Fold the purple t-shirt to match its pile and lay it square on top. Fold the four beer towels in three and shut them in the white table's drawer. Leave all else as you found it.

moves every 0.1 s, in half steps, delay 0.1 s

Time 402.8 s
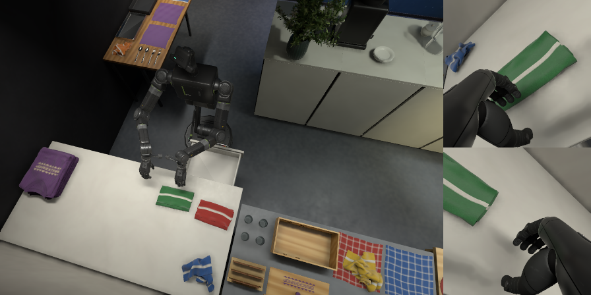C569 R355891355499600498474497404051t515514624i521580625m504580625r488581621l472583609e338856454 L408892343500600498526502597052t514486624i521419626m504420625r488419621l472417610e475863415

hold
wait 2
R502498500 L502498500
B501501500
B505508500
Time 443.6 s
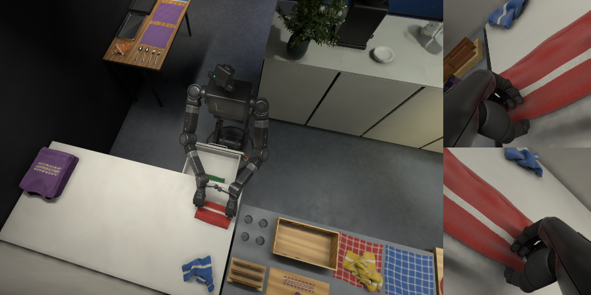C569 R447907304499600493475492404025t515526624i521566626m504566625r488566622l472568609e424858405 L493906289498600492525508596024t515472625i521433626m504433625r487434622l473433609e549865378

Rt500504500i500493499m500495500r500494500l500495500 Lt500495499i500507499m500504500r500505500l500504500
Rt500504500i500494500m500495500r500494500l500495500 L502506504t500494499i500508499m500505500r500505500l500504500
Rt500504500i500494500m500495500r500494500l500495500 Lt500494500i500508499m500506500r500506500l500504500
Rt500505500i500494500m500495500r500494500l500495500 Lr500506500l500504500
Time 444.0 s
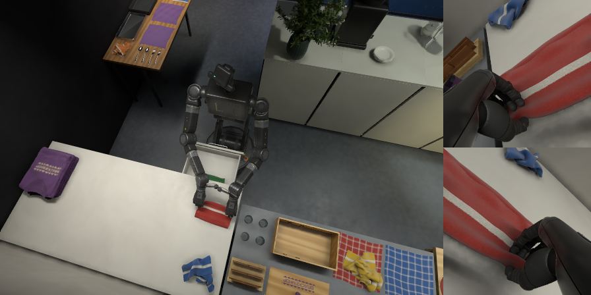C569 R447907304499600493475492404017t515529625i521562626m504561625r488558622l472562609e424858405 L493906289498600492525508596016t515469624i521438626m504438625r487439622l473438609e548865378

Rt500506500i500492499m500495500r500494500l500494500 Lt500495500i500502499m500506500r500506500l500504500
Rt500506500i500497499m500495500r500494500l500494500 Lt501497499m500506499r500506500l500504500
R500506504t500508500m500494500r500494500l500494500 L502506504m500506499r500506500l500504500
Rt500503499m500494499r500495499l501494500 Lt502484495i499509498m500504498r500502499
